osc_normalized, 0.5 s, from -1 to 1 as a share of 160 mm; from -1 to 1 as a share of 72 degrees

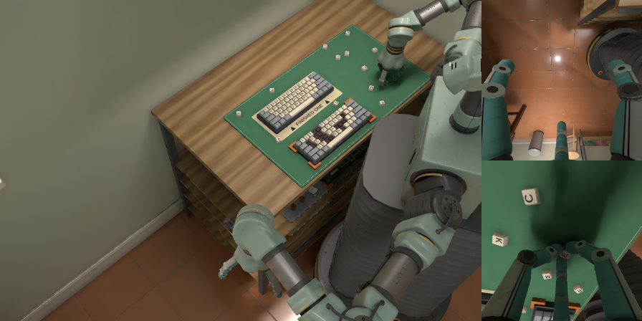R 209 -487 22, 0 1 -100, -72 69 1, 12, tips 0 -8 147, 14 7 147, -16 9 148. L 402 433 245, 0 0 -100, 0 -100 0, 142, tips 0 82 147, 71 -41 147, -71 -41 147. Base. Camera 257 825 1386, 21 -50 -84, -94 -34 -4

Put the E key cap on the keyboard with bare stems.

[0.028, 0.047, 0.184, 0.000, 0.000, 0.000, 1.00, 0.000, 0.016, -0.017, -0.056, -0.030, -0.027, 0.047, -0.020, -0.018, 0.001, -0.007, 0.002, 0.000, 0.000, 0.000, -1.00, 0.000, 0.000, 0.000, 0.000, 0.000, 0.000, 0.000, 0.000, 0.000, 0.000, 0.000, 0.000]
